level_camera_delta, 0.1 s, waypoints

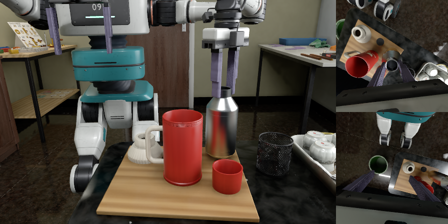R -233 56 708, 0 100 0, 100 0 4, 128. L 150 173 673, 0 100 0, 81 0 59, 46. Base. Camera 391, -1 32 95, 100 2 0

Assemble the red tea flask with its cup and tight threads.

R500500500 L499435500500501500490 B501500500
